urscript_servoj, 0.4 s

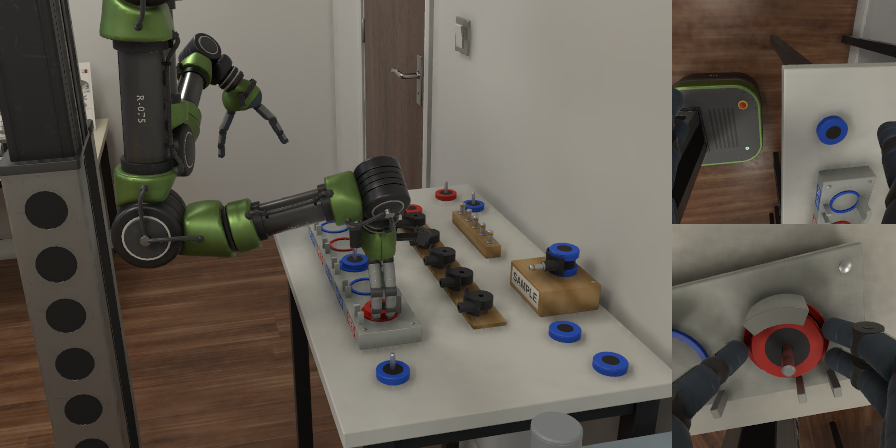R joints 6 -12 115 40 -98 98, 393 -187 893, 2 -2 -100, -13 -99 1, 51, tips 0 -34 146, 12 34 146, -12 36 147. L joints 74 -17 134 48 -100 117, 251 449 993, 14 -1 -99, 99 -9 14, 126, tips 0 75 145, 12 -74 147, -12 -74 147. Torso joints 712. Base. Camera 107 -1292 1510, 18 91 -39, 98 -20 -3
servoj([0.1113, -0.2130, 2.0026, 0.6934, -1.7101, 1.7104]) # right
rq_move(151) # right
set_thumb([0.000, -0.034, 0.146]) # right
set_index([0.012, 0.034, 0.146]) # right
set_middle([-0.012, 0.036, 0.147]) # right
servoj([1.2882, -0.3039, 2.3395, 0.8343, -1.7421, 2.0460]) # left
rq_move(0) # left
set_thumb([0.000, 0.075, 0.145]) # left
set_index([0.012, -0.074, 0.147]) # left
set_middle([-0.012, -0.074, 0.147]) # left
set_torso([0.712])
set_base([0.000, 0.000, 0.0000])

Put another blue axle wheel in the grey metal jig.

servoj([0.1999, -0.1968, 2.1290, 0.7169, -1.8218, 1.8139]) # right
rq_move(123) # right
set_thumb([0.000, -0.041, 0.146]) # right
set_index([0.012, 0.041, 0.147]) # right
set_middle([-0.012, 0.041, 0.147]) # right
set_base([0.000, 0.000, 0.0001])
